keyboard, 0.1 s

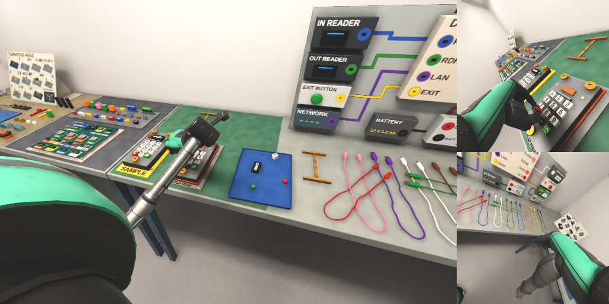R 478 143 -78, -1 100 0, 79 1 61, 96, tips 15 -12 123, 21 106 124, 4 106 125, -13 107 122, -28 104 102. L -158 418 498, -10 97 22, 77 21 -60, 6, tips 15 -32 124, 16 -60 124, 7 -45 63, -10 -42 56, -22 -42 51. Base. Camera 505, -2 64 77, 100 3 0

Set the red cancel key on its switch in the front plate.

L> a7 f3 q2 x6
